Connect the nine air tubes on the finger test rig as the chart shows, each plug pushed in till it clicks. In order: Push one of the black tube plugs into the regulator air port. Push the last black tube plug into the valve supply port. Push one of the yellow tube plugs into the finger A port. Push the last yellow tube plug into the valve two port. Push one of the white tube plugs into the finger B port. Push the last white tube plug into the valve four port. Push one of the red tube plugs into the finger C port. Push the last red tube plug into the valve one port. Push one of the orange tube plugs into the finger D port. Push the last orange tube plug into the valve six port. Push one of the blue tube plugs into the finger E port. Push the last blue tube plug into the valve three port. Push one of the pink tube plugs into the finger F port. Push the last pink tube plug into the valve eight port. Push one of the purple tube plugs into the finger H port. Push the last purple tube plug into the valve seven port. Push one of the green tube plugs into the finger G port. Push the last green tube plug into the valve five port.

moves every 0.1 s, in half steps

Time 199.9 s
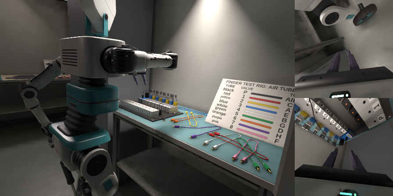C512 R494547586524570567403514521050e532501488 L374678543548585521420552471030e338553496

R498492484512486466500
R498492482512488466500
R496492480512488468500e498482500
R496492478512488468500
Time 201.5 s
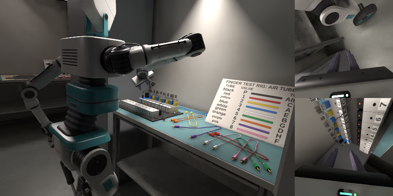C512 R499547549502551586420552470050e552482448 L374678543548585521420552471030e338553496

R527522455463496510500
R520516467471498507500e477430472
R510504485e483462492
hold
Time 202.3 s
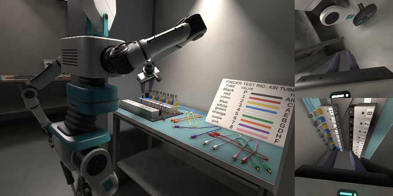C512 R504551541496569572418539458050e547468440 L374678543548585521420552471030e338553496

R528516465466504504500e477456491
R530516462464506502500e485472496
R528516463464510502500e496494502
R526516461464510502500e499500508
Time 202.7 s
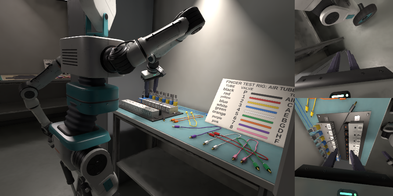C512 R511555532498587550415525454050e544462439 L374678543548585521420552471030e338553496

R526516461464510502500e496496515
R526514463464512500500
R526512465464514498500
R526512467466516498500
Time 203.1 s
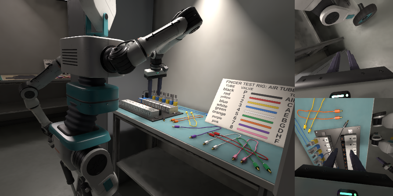C512 R517558524502597524410513457050e543461443 L374678543548585521420552471030e338553496

R524512467466516500500
R524510467466516498500
R526510467468518498500
R526508467468518498500
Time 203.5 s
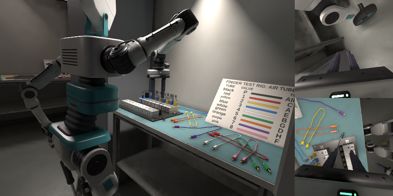C512 R523560516504600499406504467050e541461451 L374678543548585521420552471030e338553496

R524508467468518498500e498516536
R523508469469520495500e500522536
R523508469469520495500e502526534
R523506469469520495500e504532534
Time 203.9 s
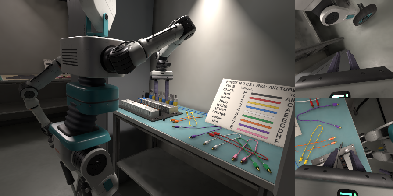C512 R528561509505596474402500482050e541466459 L374678543548585521420552471030e338553496

R523512471469520495500e502532536
R521520473469520495500e502540538
R515540476470516497500e503556544
R510566483471510497500
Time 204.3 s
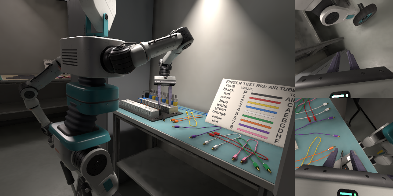C512 R532568504502588452400499495050e542476467 L374678543548585521420552471030e338553496

R505562489480504498500
R502530496490500499500
hold
hold
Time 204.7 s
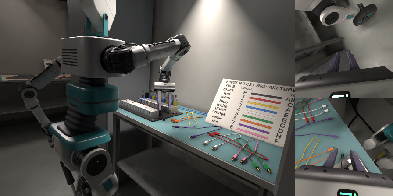C512 R532574503502584445400500496050e541483474 L374678543548585521420552471030e338553496

hold
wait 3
R500498500
hold
hold
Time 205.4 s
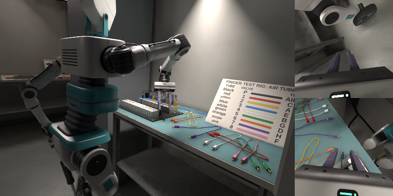C512 R532574503502584446400500496050e541483473 L374678543548585521420552471030e338553496

hold
R500500500500500500468
hold
hold
hold
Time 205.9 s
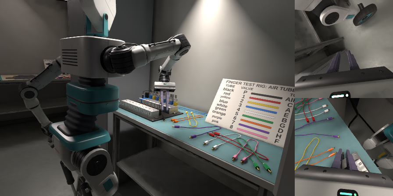C512 R532574503502584446400500496018e541483473 L374678543548585521420552471030e338553496

hold
hold
R500512504496502498500
R503532510488502499500
R501544512484502500500
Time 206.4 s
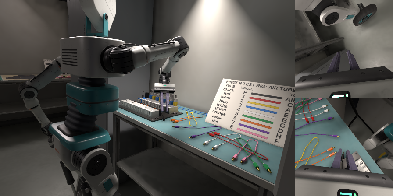C512 R532577504502581442400500497018e539487477 L374678543548585521420552471030e338553496

R499544512484502500500
R501540508488502499500
R501534506
R504522504498500498500
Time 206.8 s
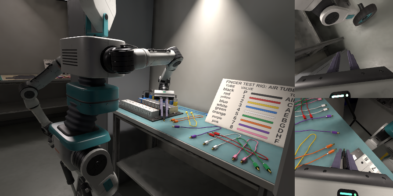C512 R532586506501576435400500499018e535497485 L374678543548585521420552471030e338553496

R510510501
R516502500
R522502499e500494498
R516502502
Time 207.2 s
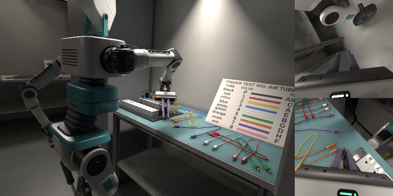C512 R536587506501575434400500499018e535498485 L374678543548585521420552471030e338553496

R505500507
R499502508
R498508504
R500510500
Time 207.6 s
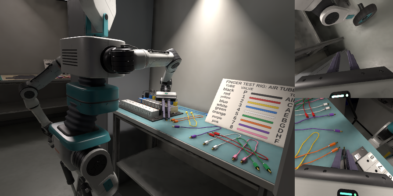C512 R536588507501575434400500498018e534500486 L374678543548585521420552471030e338553496

R500506500
hold
hold
R500502500502500500482
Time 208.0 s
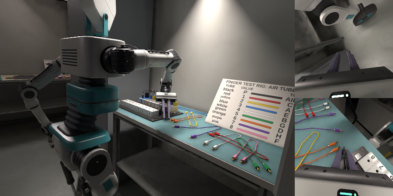C512 R536589507501575434400500498018e534500486 L374678543548585521420552471030e338553496

hold
hold
hold
hold
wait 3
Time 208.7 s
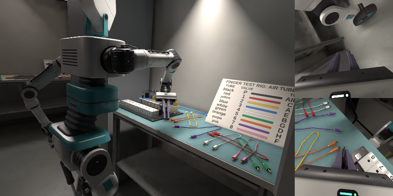C512 R536589507501576435400500498012e534500486 L374678543548585521420552471030e338553496

R495464509514500498500
R490428517526500499500
R481418528534498496500
R474430537536498494500e511418454
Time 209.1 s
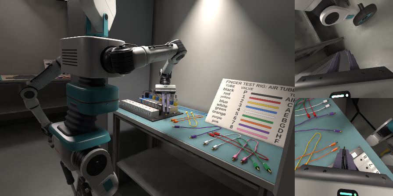C512 R534577510504586449400503498012e538486478 L374678543548585521420552471030e338553496

R471436544535500492500e500424462
R469438544535500488500
R469436546535500486500
R469434548533502486500
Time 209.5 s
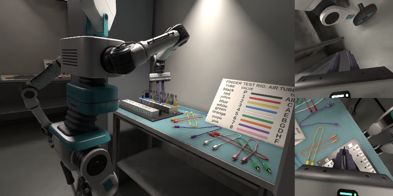C512 R527563520513596474401513499012e537471470 L374678543548585521420552471030e338553496

R469434548532502484500
R469432548532502482500e470442485
R467428548532504480500
R465426548530506480500
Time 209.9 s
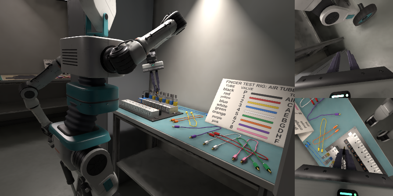C512 R520547531526597498404526506012e531458467 L374678543548585521420552471030e338553496

R466424550530506480500
R464422552532504480500e445450498
R460420555532502482500e441452499
R454422560534502484500
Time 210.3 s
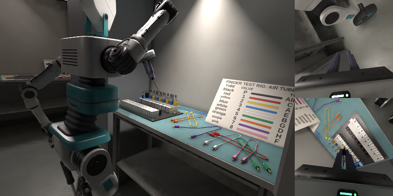C512 R511530542540590520409537517012e520447466 L374678543548585521420552471030e338553496

R448434570535498490500
R437448580534492496500
R429464585530488503500e463492524
R423476587529484507500e467500528
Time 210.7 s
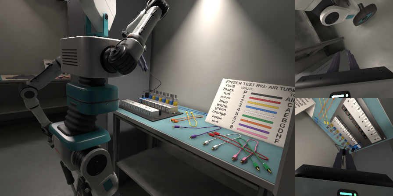C512 R498518559542580543409535522012e510443470 L374678543548585521420552471030e338553496

R421482586526482513500e477510531
R419486586524482517500e484518534
R419486586522484520500e488522538
R419488586521484524500e490526539
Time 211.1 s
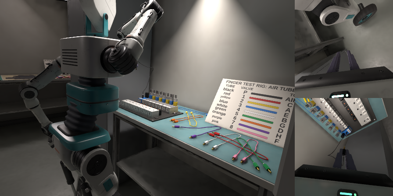C512 R480514578526575561404521516012e505447478 L374678543548585521420552471030e338553496

R419492582519484528500e496530537
R421504569518484530500
R427534549512486531500
R434568526504488532500
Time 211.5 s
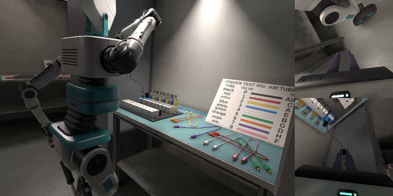C512 R462516593503571570400498507012e505455487 L374678543548585521420552471030e338553496

R446590504497488530500e521548528
R456600489493490525500e519544522
R471602473492496515500
R485596457494500503500
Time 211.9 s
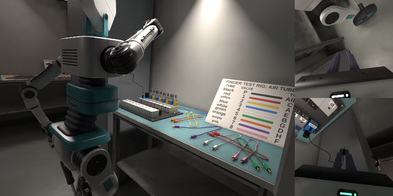C512 R453534592487572568402481501012e508464492 L374678543548585521420552471030e338553496

R513574436496502486500
R539552417497506474500e488464481
R550544414499508474500e494466479
R547550422502506480500e505488489
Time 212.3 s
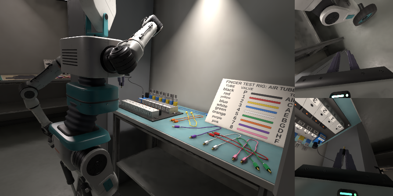C512 R458551575499574567400494505012e507459489 L374678543548585521420552471030e338553496

R538562447503504488500e511516507
R527572475503504494500
R522564501e521554524
R524544515e530554515
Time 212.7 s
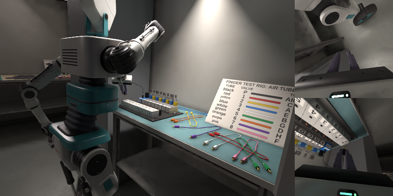C512 R465565568505572569400500507012e511467492 L374678543548585521420552471030e338553496

R517522512e523532505
R506506503e508510501
R500500500e502502500
hold
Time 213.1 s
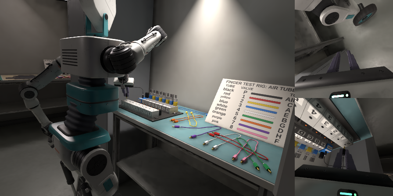C512 R467568570505573569400500507012e514471493 L374678543548585521420552471030e338553496

hold
hold
hold
hold
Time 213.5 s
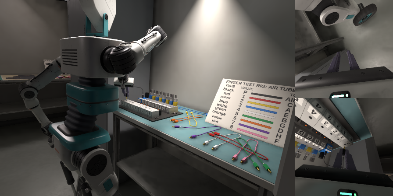C512 R467568570505573569400500507012e514471493 L374678543548585521420552471030e338553496

hold
hold
hold
hold
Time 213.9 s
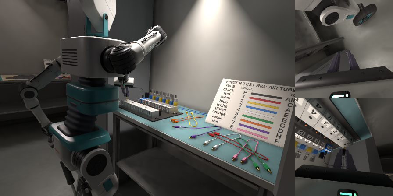C512 R467568570505573569400500507012e514471493 L374678543548585521420552471030e338553496

hold
R498506502502500500500
R498512502506500499500
R498514502
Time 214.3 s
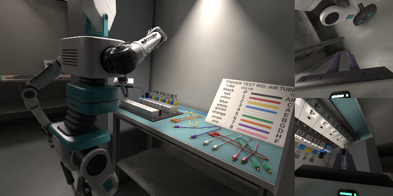C512 R467569570505571570400500507012e514473494 L374678543548585521420552471030e338553496

R498512502e513524505
R500508502e516526502
R502506504e514520500
R500504504
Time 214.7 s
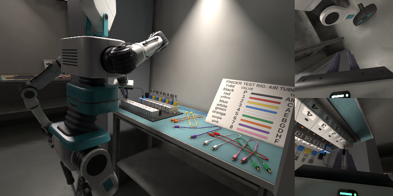C512 R467571571505571570400500507012e516478495 L374678543548585521420552471030e338553496

R500504504
R500506502
R500506500
R500508500
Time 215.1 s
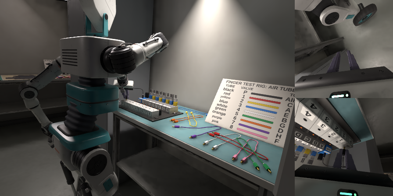C512 R467572571505571570400500507012e516479495 L374678543548585521420552471030e338553496

R500508500
R500506500
R500506500
hold
hold
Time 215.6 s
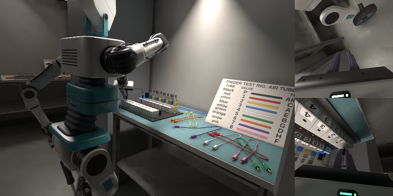C512 R467573571505570571400500507012e516480495 L374678543548585521420552471030e338553496

R500514500
R500520500
R500524500
R500528500e509530505
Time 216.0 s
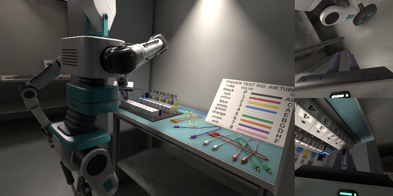C512 R467574571505570572400500507012e517482496 L374678543548585521420552471030e338553496

R500532500e511536505
R500530500e510532503
hold
hold
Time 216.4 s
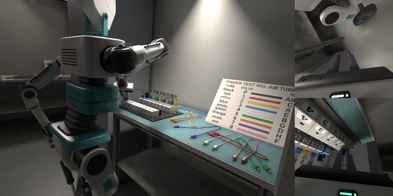C512 R467575571506568573400501507012e519486496 L374678543548585521420552471030e338553496

hold
hold
R500520500
R500512500
R500504500
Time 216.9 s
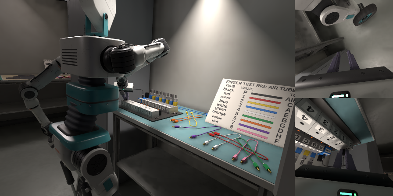C512 R467575571505569572400500507012e519486496 L374678543548585521420552471030e338553496

R500498500
hold
hold
R500498500500500500510
hold
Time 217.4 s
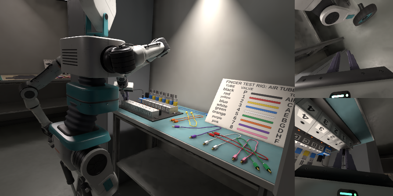C512 R467575571505571570400500507012e519485495 L374678543548585521420552471030e338553496

hold
hold
R500498498
hold
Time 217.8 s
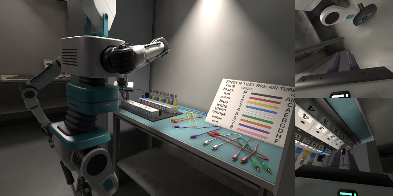C512 R467575571505571571400500507022e519485495 L374678543548585521420552471030e338553496

R500496496
R500476482
R498452468
R498430464e510440469
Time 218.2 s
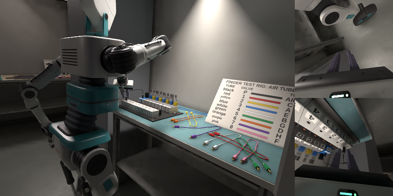C512 R467569567505571571400500507022e521481493 L374678543548585521420552471030e338553496

R500416468500502502521e508430461
R507408475501508506500e513436456
R514412480501514510528e521448453
R522442483504520516500e522476463
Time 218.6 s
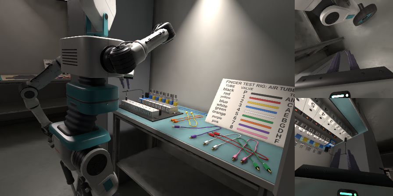C512 R468552562506570571401497511024e524467483 L374678543548585521420552471030e338553496

R527472487504526522500e527500475
R531488490507528523500e530512480
R533494490507528523500
R531494488505528524500
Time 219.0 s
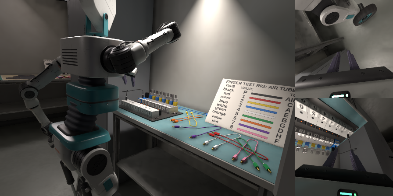C512 R475545558509568572408478532050e530469478 L374678543548585521420552471030e338553496

R531494488505528524500
R531494488507528523500
R533494488507528525500
R533494488505528526500e527516473
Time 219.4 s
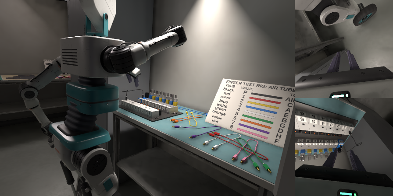C512 R482544556511567573423460549050e537473473 L374678543548585521420552471030e338553496

R533494488505526526500e523512471
R533494488505526524500
R535496488505526524500
R537496488503526526500
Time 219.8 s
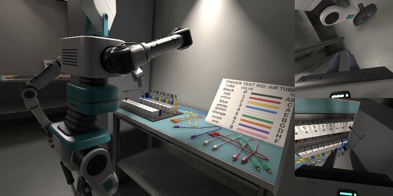C512 R490543553513567573443445561050e543477467 L374678543548585521420552471030e338553496

R537494488503526526500
R539494487503526526500
R539496487503526526500
R541496485501526526500e516510462
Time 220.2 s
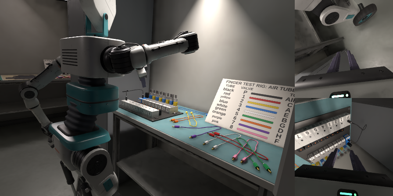C512 R498541550514568572469434569050e548482458 L374678543548585521420552471030e338553496

R545498485499528524500
R547498487499528524500
R545498489499526522500
R529498493500516514500
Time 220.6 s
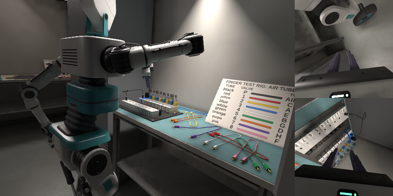C512 R508541547515572568497432573050e552484450 L374678543548585521420552471030e338553496

hold
R500500500
hold
R504500500500502500500
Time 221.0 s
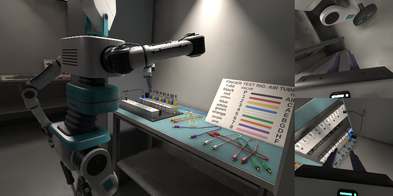C512 R509541547515572567500432573050e552484449 L374678543548585521420552471030e338553496

R524500495499512510500
R547500489496522519500
R559502485495528523500e508504463
R563506487495530523500
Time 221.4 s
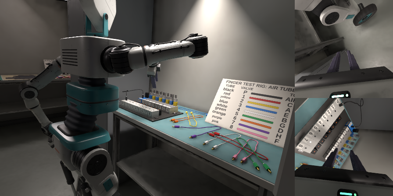C512 R520541545516576563522435573050e553486443 L374678543548585521420552471030e338553496

R565508490494530521500
R567512490494530521500
R570516492496530521500
R572520496498530520500
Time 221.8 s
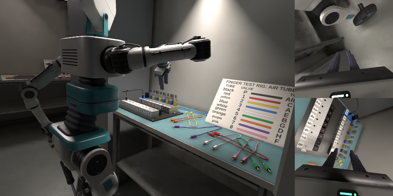C512 R535544543517581556548444567050e555489438 L374678543548585521420552471030e338553496

R572522498502530520500e504516479
R570522500506530521500e503518477
R566522500508530521500e503522477
R565522503510528521500e503526477
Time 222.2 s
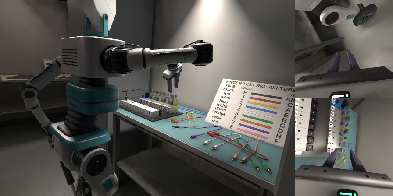C512 R550549543516582556571451551050e556493433 L374678543548585521420552471030e338553496

R561522507512526521500e502522482
R559520507515526522500
R553520508517524522500
R551518508519522522500
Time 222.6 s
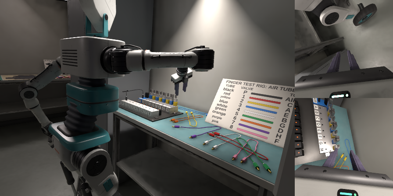C512 R563554545513578562587461531050e556499429 L374678543548585521420552471030e337553496

R547518509519522522500
R548516511521522522500
R546516511521520524500
R543516509521520524500
